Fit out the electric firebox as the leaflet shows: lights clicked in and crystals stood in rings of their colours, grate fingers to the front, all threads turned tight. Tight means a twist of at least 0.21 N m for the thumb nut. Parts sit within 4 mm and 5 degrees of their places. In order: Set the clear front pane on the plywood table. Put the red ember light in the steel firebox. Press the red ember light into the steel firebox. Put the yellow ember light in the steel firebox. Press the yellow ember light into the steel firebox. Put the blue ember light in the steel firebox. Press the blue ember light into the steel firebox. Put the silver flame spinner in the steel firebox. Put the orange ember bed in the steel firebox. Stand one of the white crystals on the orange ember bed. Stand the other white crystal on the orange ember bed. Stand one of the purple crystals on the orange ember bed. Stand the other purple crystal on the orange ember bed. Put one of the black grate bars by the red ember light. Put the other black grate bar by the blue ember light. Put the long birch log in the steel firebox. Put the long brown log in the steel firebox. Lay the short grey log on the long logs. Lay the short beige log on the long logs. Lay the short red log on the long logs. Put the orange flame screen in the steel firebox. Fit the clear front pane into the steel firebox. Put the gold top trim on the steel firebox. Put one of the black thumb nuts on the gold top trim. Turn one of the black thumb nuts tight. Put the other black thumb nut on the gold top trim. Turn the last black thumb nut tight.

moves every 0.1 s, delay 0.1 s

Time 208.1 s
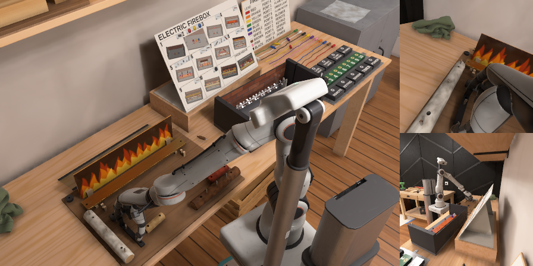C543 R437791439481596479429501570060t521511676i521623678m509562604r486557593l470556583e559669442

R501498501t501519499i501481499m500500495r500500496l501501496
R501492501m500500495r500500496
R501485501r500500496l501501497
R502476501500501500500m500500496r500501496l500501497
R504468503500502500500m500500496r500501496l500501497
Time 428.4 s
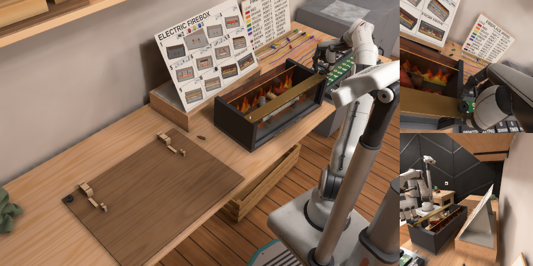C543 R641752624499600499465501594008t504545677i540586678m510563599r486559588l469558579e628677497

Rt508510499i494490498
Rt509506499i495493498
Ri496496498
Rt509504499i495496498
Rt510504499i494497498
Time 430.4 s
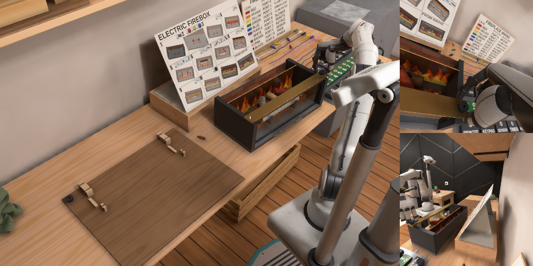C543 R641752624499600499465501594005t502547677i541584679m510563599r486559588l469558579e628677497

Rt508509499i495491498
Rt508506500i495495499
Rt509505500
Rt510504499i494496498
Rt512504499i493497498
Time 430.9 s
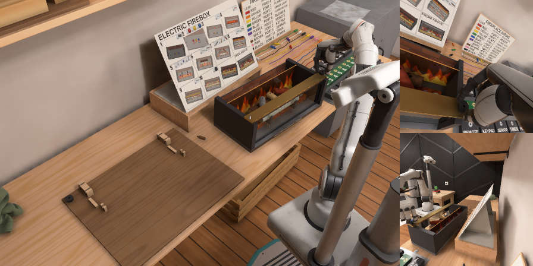C543 R641752624499600499465501594000t504550677i537580679m510563599r486559588l469558579e628677497

Rt514504498i492497497
Rt515506498i492495497
Rt514507498i492494498
Rt513509498i494492498
hold
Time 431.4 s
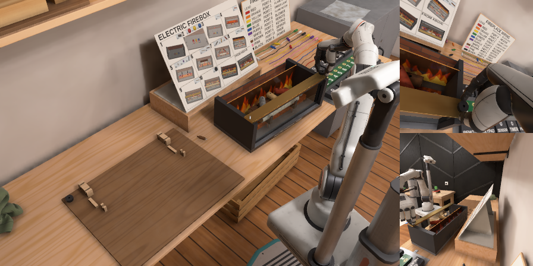C543 R641752624499600499465501594012t516543677i526588679m510563599r486559588l469558579e628677497

Rt504499499i498501499
Rt502496499i499504499
Rt500496500i501504500
Rt493499500i507502500
Rt484504500i514498500
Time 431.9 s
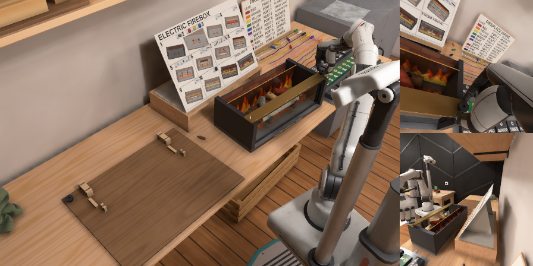C543 R641752624499600499465501594016t523539676i522591678m510563599r486559588l469558579e628677497

Rt480509500i517492500
Rt486510500i513491500
Rt496509500i505491500
Rt504510499i497491498
Rt507509499i494490498
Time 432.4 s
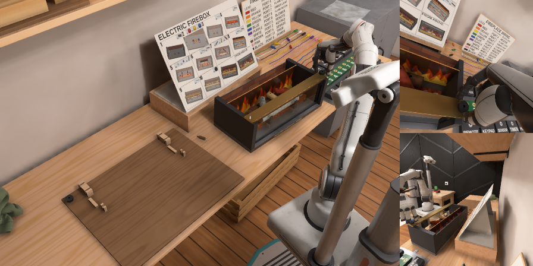C543 R641752624499600499465501594003t502549677i542582679m510563599r486559588l469558579e628677497

Rt508506500i495494499
Rt508505500i496496499
Rt509504499i495496498
Rt511504498i494497497
Rt512504498i493497497
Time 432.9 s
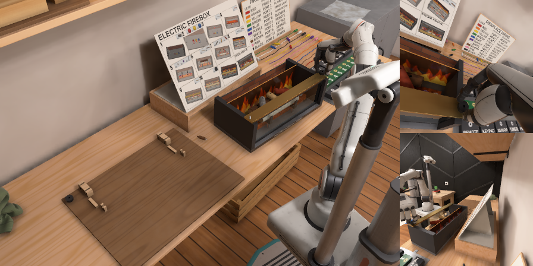C543 R641752624499600499465501594002t506549677i537581679m510563599r486559588l469558579e628677497

Rt513505498i492496497
Rt513506498i492495498
Rt513508498i493493498
hold
Rt506500500i497501500
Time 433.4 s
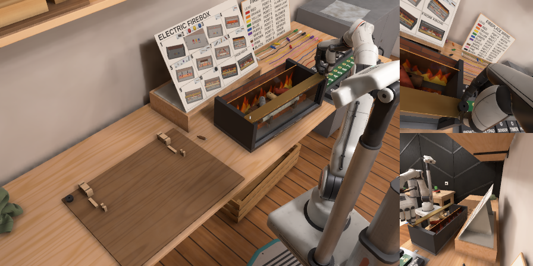C543 R641752624499600499465501594011t517543677i524587679m510563599r486559588l469558579e628677497

Rt504497499i499504500
Rt502496500i499505500
Rt496498500i504503500
Rt487501500i512499500
Rt481507500i517494500
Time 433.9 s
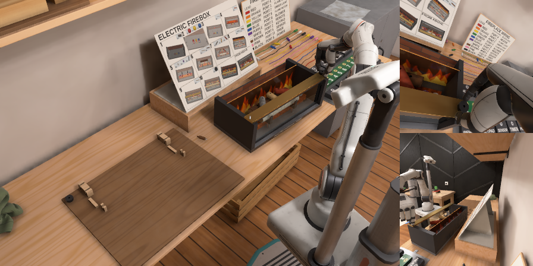C543 R641752624499600499465501594017t522539677i522592679m510563599r486559588l469558579e628677497

Rt483510500i516491500
Rt491510499i507491499
Rt501510499i500491498
Rt507509499i495490498
Rt509506500i495493499
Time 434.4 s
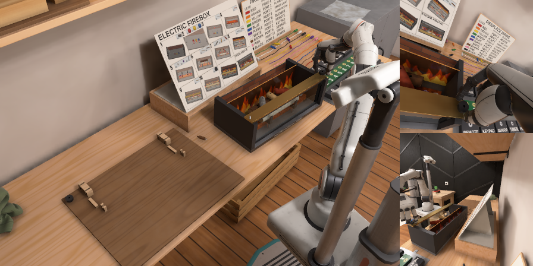C543 R641752624499600499465501594001t502550676i541581678m510563599r486559588l469558579e628677497

Ri495495499
Rt509505499i495496498
Rt510504499i494496498
Rt512504498i493497497
Rt514505498i492496497
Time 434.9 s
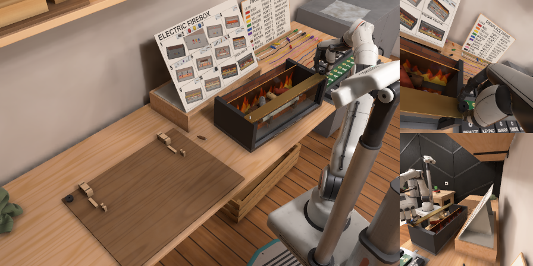C543 R641752624499600499465501594003t506548677i536582679m510563599r486559588l469558579e628677497

Rt515506498i492495497
Rt514508498i492494498
Rt512509498
Rt506501500i496500500
Rt504499500i499502500
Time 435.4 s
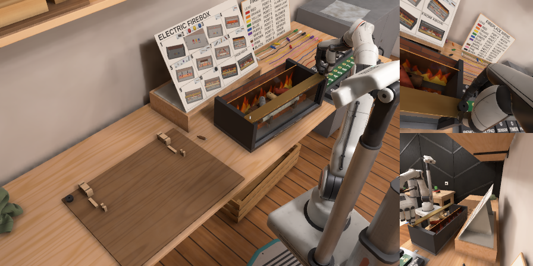C543 R641752624500600499465501594012t520542677i523588679m510563599r486559588l469558579e628677497

Rt502496500i499504500
Rt499497499i501503499
Rt491500499i508501500
Rt483505500i515496500
Rt481509500i517492500
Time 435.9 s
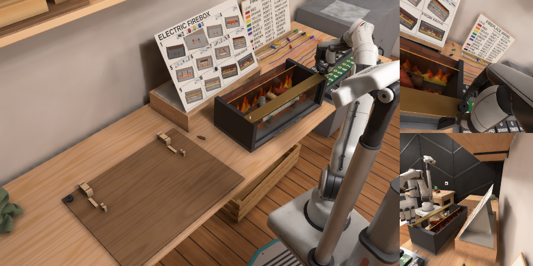C543 R641752624499600499465501594017t520539676i524591678m510563599r486559588l469558579e628677497

Rt488510500i512491500
Rt497510499i503491499
Rt505510499i496491498
Rt508509499i494490498
Rt509505500i496495499
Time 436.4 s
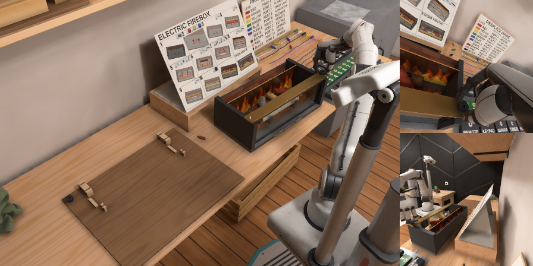C543 R641752624500600499465501594000t503551676i540579678m510563599r486559588l469558579e628677497

Ri496496499
Rt510504499i495496498
Rt511504499i494497498
Rt512504498i492497497
Rt514505498i492496497
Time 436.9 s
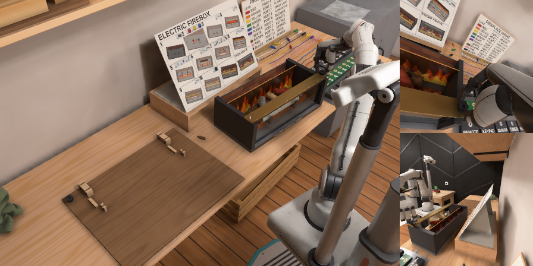C543 R641752624499600499465501594004t507548677i535582679m510563599r486559588l469558579e628677497

Rt513506498i492495498
Rt512508498i493493498
Rt510509498i496492498
Rt506500500i498502500
Rt503497499i499504500
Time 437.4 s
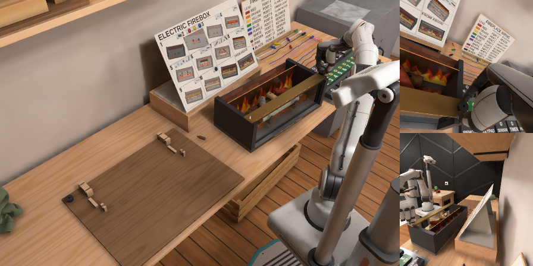C543 R641752624499600499465501594011t520543677i522587679m510563599r486559588l469558579e628677497

Rt501496499i500505499
Rt494498500i505503500
Rt486502500i513499500
Rt481507500i518493500
Rt484510500i515491500
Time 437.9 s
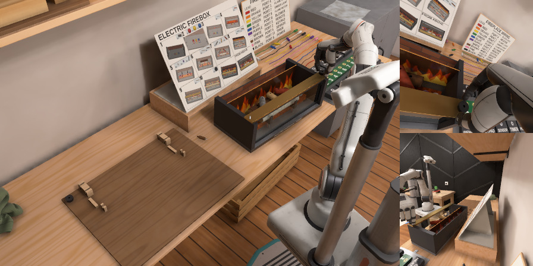C543 R641752624499600499465501594017t516540677i528592679m510563599r486559588l469558579e628677497

Rt493510500i506491500
Rt502510500i498491499
Rt508510499i494490498
Rt509506499i495493498
Ri496495498
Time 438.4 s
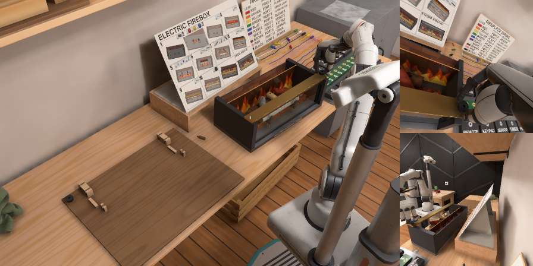C543 R641752624500600499465501594000t503551677i539580678m510563599r486559588l469558579e628677497

Rt509504499i495496498
Rt511504499i494496498
Rt513504499i493497498
Rt514505498i492496497
Rt515506498i492495497
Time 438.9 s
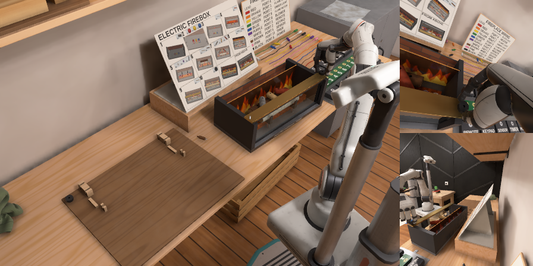C543 R641752624499600499465501594006t508546677i534583679m510563599r486559588l469558579e628677497

Rt513508498i492493498
Rt512509498i495492498
Rt506501500i496500500
Rt504498499i499503499
Rt502496499i499504499
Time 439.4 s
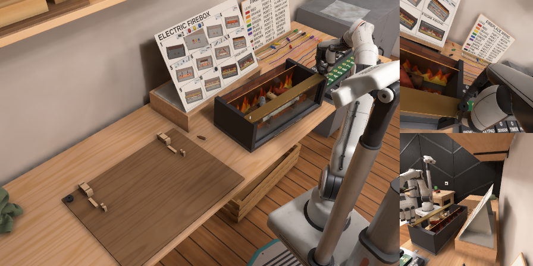C543 R641752624499600499465501594012t522542677i522588679m510563599r486559588l469558579e628677497

Rt497497499i503503499
Rt489500500i510500500
Rt482506500i516495500
Rt482510500i517491500
Rt489510500i509491500
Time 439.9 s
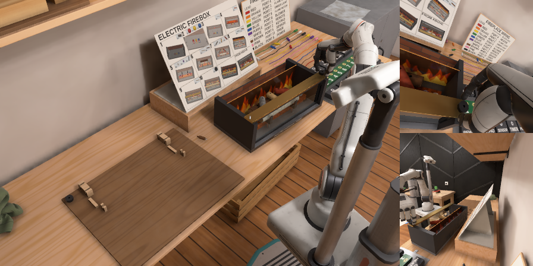C543 R641752624499600499465501594015t513540676i532590678m510563599r486559588l469558579e628677497

Rt499510500i501491500
Rt506510500i495491499
Rt508509499i495491498
Rt508506499i495494498
Rt509505499i495495498
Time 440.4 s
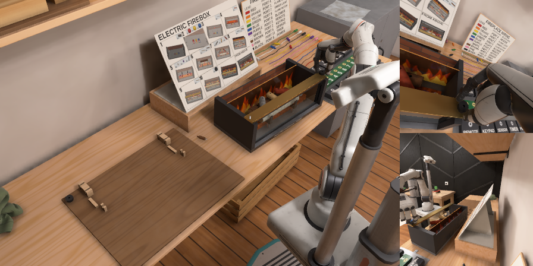C543 R641752624499600499465501594000t504550677i539580679m510563599r486559588l469558579e628677497

Rt510504499i494496497
Rt512504499i493496497
Rt514505498i492496497
Rt515506498i492495498
Rt514508498i492493498
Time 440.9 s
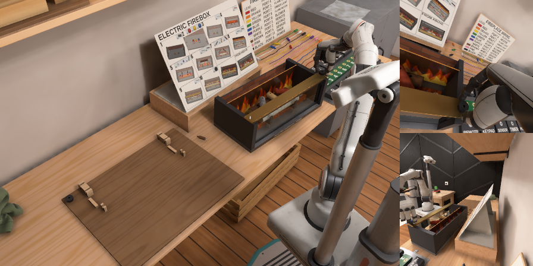C543 R641752624499600499465501594008t510545677i532585679m510563599r486559588l469558579e628677497

Rt511509498i494492498
Rt509510498
Rt504499499i499502499
Rt502496499i499505499
Rt500496499i501504499
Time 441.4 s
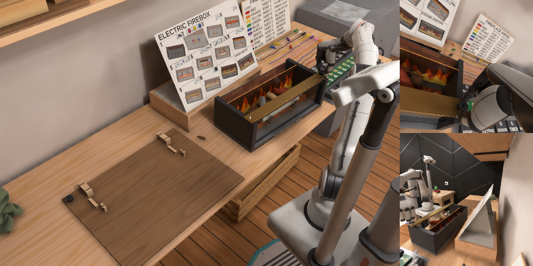C543 R641752624500600499465501594012t522543677i522588679m510563599r486559588l469558579e628677497

Rt492498500i506502500
Rt484503500i514497500
Rt481508500i518492500
Rt486510500i513491500
Rt495510500i504491500
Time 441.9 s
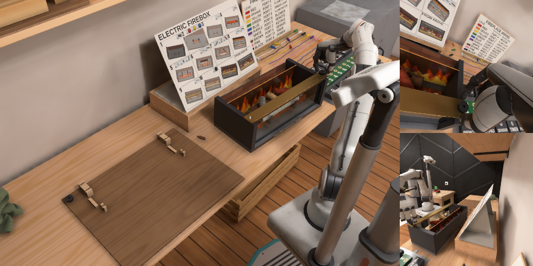C543 R641752624499600499465501594013t508542676i536588678m510563599r486559588l469558579e628677497

Rt504510500i497491499
Rt508510499i494490498
Rt509506500i496494499
Rt508504499i496496498
Rt509504499i495496498
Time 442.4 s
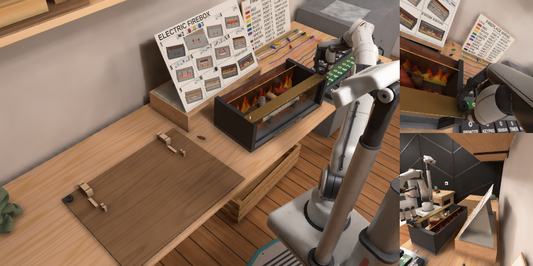C543 R641752624499600499465501594000t504551677i538579679m510563599r486559588l469558579e628677497

Rt511503499i494497498
Rt512504499i492497498
Rt514505498i492496497
Rt514506498i492495498
Rt513508498i493493498
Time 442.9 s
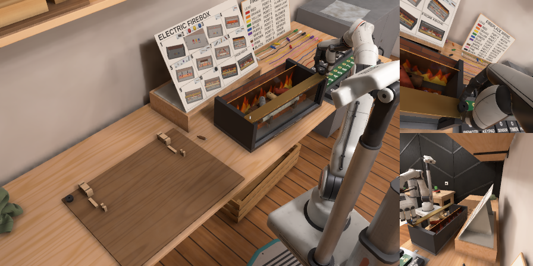C543 R641752624499600499465501594008t511545677i530585679m510563599r486559588l469558579e628677497

Rt511509498
Rt506500499i497501499
Rt503497499i499504499
Rt501496499i499505499
Rt496498500i504503500
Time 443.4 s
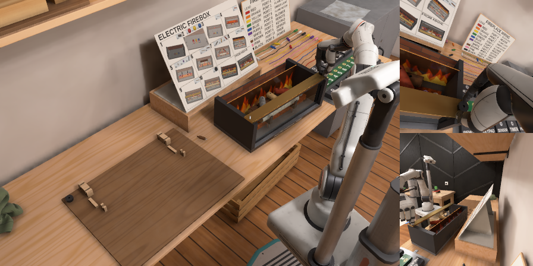C543 R641752624499600499465501594014t523541677i522589678m510563599r486559588l469558579e628677497

Rt487501500i511499500
Rt481507500i517494500
Rt482510500i516491500
Rt491510500i508491500
Rt501510499i500491499
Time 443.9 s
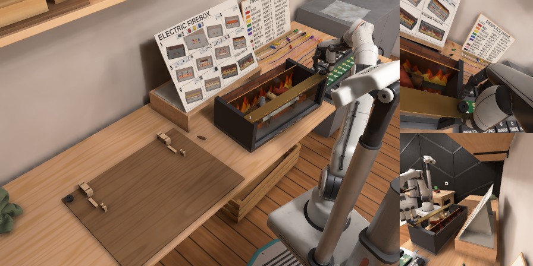C543 R641752624499600499465501594009t504544677i539586678m510563599r486559588l469558579e628677497

Rt508510499i495490498
Rt509506500i495493499
Rt509505500
Rt509505499i495495498
Rt511504499i494496497
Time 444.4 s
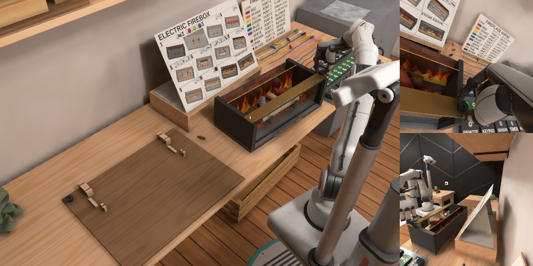C543 R641752624499600499465501594000t504550677i538580679m510563599r486559588l469558579e628677497

Rt513504499i493497497
Rt514505498i492496497
Rt515506498i492495498
Rt514508498i492493498
Rt511509498i494492498
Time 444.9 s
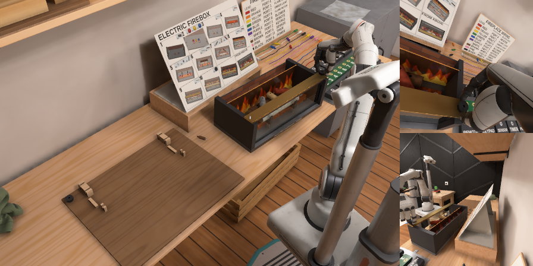C543 R641752624499600499465501594010t513544677i529587679m510563599r486559588l469558579e628677497

Rt506501500i496500500
Rt503498499i498502499
Rt502496499i499504499
Rt499497499i501503499
Rt491500500i508501500
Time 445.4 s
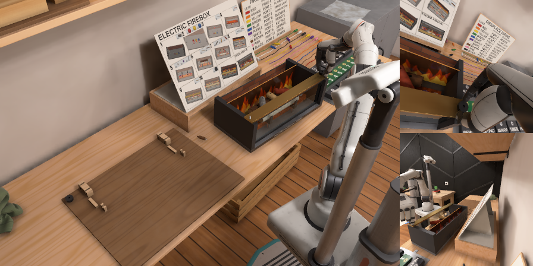C543 R641752624499600499465501594015t522540676i522590678m510563599r486559588l469558579e628677497

Rt484505500i516497500
Rt482509500i518492500
Rt488510500i512491500
Rt497509500i503491500
Rt505510500i496491499
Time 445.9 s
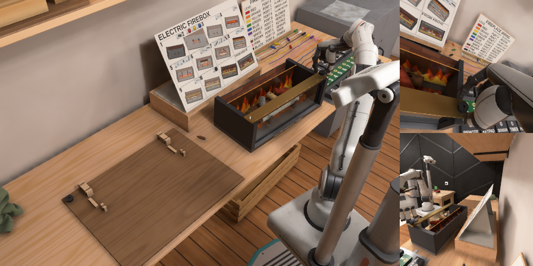C543 R641752624499600499465501594006t503547676i541584678m510563599r486559588l469558579e628677497

Rt508509499i494490498
Rt508506500i495495499
Rt508504499
Rt510504499i495497498
Rt511504498i494497497
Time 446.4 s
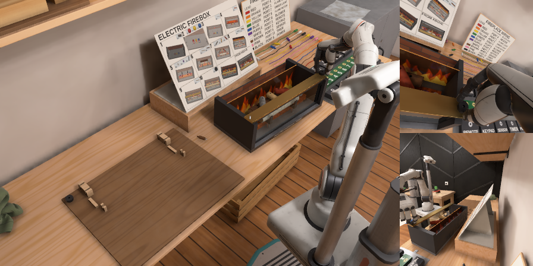C543 R641752624499600499465501594000t505550677i538580679m510563599r486559588l469558579e628677497

Rt512504498i492497497
Rt513505498i491496497
Rt514506498i492495498
Rt513508498i494493498
hold
